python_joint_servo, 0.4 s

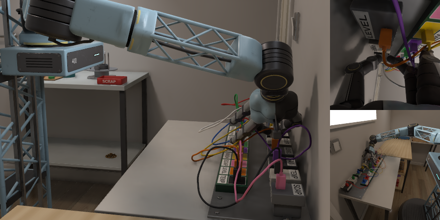R joints 66 88 75 84 142 -62 -1, 764 -145 92, 9 72 -69, -100 4 -8, 12, tips 0 -20 176, 30 103 173, 0 15 178, -30 106 172. Torso joints 597. Base. Camera 673 -1274 394, -17 96 -22, 98 18 0
arm.servo_j([1.148, 1.543, 1.303, 1.467, 2.472, -1.083, -0.014])
arm.gripper.move(0.012)
arm.move_thumb(0.000, -0.020, 0.176)
arm.move_index(0.030, 0.103, 0.173)
arm.move_middle(0.000, 0.015, 0.178)
arm.move_ring(-0.030, 0.106, 0.172)
torso.move(0.597)
base.move(0.000, 0.000, 0.000)

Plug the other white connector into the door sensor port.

arm.servo_j([1.144, 1.558, 1.301, 1.456, 2.466, -1.084, -0.035])
arm.gripper.move(0.000)
arm.move_thumb(0.000, -0.001, 0.168)
arm.move_index(0.030, 0.108, 0.170)
arm.move_middle(0.000, -0.013, 0.164)
arm.move_ring(-0.030, 0.108, 0.170)
